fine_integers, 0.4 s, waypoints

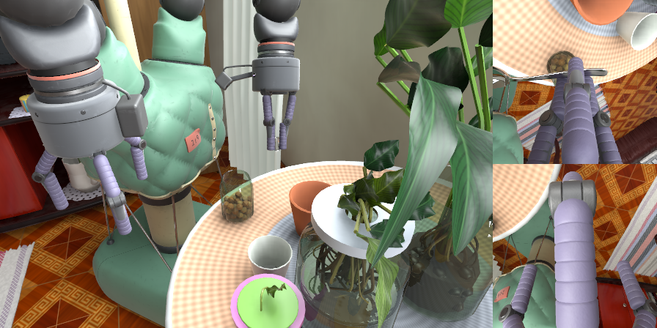R 338 -440 192, 0 0 -100, 0 -100 0, 102. L 441 -156 150, 15 -36 -92, 74 -58 34, 14. Camera 629 -642 451, -38 74 -55, 90 43 -3
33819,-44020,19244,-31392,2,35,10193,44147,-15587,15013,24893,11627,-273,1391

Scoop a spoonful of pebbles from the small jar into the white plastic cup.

33923,-44026,19238,-31403,5,12,10200,40059,-19690,16708,25192,7045,-1603,11
